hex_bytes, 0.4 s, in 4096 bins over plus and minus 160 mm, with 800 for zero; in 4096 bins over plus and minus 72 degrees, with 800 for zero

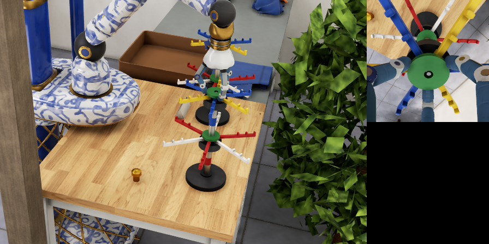R 158 783 1382, 3 100 -1, 98 -3 -17, 51, tips 0 -34 146, 29 17 148, -28 17 148. Base. Camera 1132, 4 55 84, 100 -7 0

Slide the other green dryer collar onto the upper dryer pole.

7FE7F9827800800800BEF8007AA80784E8308097B4837809800800800
